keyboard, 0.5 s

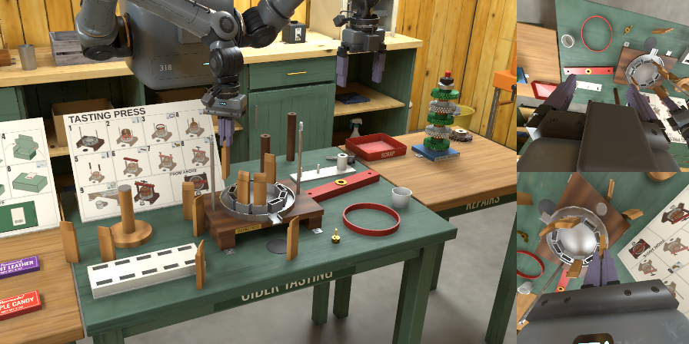R -80 505 1275, -2 100 0, -96 -1 28, 6. L 256 342 1286, 0 100 0, -92 0 -40, 94. Base. Camera 1518, 0 42 91, 100 -1 0

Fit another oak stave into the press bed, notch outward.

R> d12 f21 s3 q3 x6
